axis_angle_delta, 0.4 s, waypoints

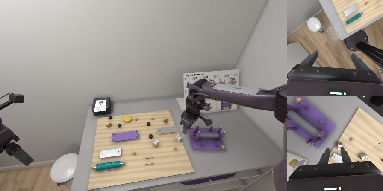R 491 -403 114, 0 0 -100, -42 91 0, 36. L 453 270 351, 0 0 -100, -71 -70 0, 110. Base. Camera 136 -28 742, 73 -25 -64, -32 -95 0

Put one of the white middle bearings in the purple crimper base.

right position: 0.9 2.7 -4.4; rotation: 0.03 -0.03 -1.00 9.2; gripper: 3.3
left position: 0.0 -0.1 0.0; rotation: 0.56 0.38 0.73 0.2
base: 0.0 0.0 0.0
